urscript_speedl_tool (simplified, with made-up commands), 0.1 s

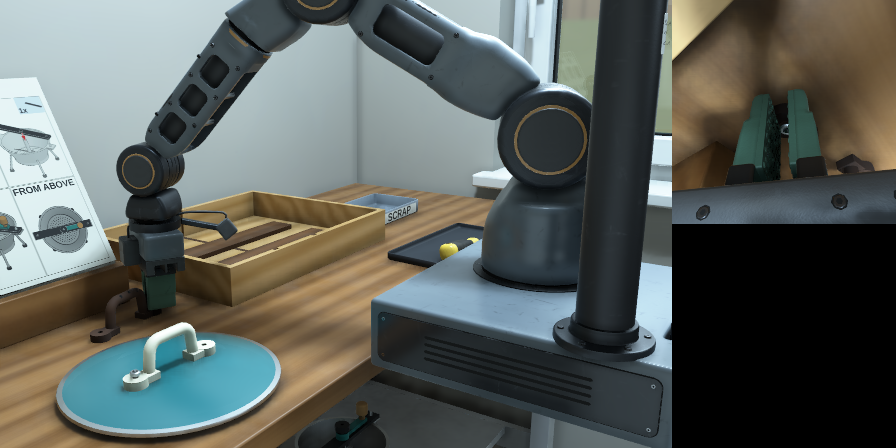R -255 346 930, -2 100 1, 47 1 -88, 10. Base. Camera 368, 0 25 97, 100 1 0

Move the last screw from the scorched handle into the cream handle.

speedl(in_tool([0.000, -0.001, -0.046, 0.00, 0.00, 0.00]), a=5)
rq_move(235)
set_base([0.000, 0.000, 0.00])
